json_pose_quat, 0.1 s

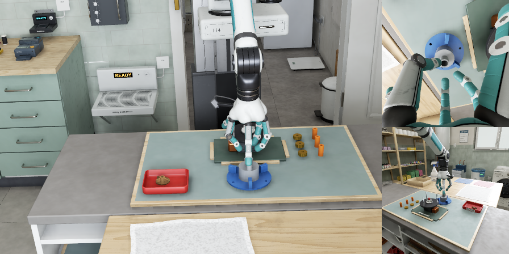R 743 -14 124, -1 0 -100, -18 98 1, 36, tips 0 -26 146, 113 -37 129, 16 21 147, -15 21 146, -112 -37 129. Base. Camera 2062 -191 849, -90 1 -44, 4 100 -6
{"arm": {"position": [0.743, -0.014, 0.124], "rotation": [0.006, 0.092, -0.996, -0.002], "gripper": 0.036, "thumb": [0.000, -0.026, 0.146], "index": [0.113, -0.037, 0.129], "middle": [0.016, 0.021, 0.147], "ring": [-0.015, 0.021, 0.146], "little": [-0.112, -0.037, 0.129]}, "base": [0.000, 0.000, 0.000]}

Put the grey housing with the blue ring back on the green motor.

{"arm": {"position": [0.746, -0.014, 0.107], "rotation": [0.003, 0.118, -0.993, 0.000], "index": [0.112, -0.037, 0.130], "little": [-0.112, -0.037, 0.130]}}
